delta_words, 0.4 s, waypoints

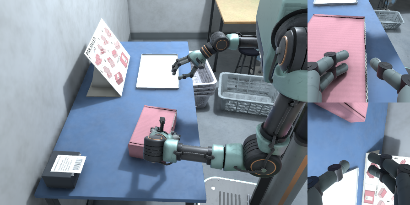R 97 688 1008, -76 64 -10, -64 -76 -8, 30, tips 0 -24 146, 12 23 147, -12 23 147. L 32 775 718, 20 56 80, 97 0 -24, 34, tips 0 27 145, 12 -24 146, -12 -25 146. Base. Camera 877, -2 65 76, 100 2 0

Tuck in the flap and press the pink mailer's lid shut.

R right 1 down 1 tipaway 0t500500499i500500500m500500500 L right 1 down 3 tipaway 0 open 1t500500500i500501499m500498500 B500500500
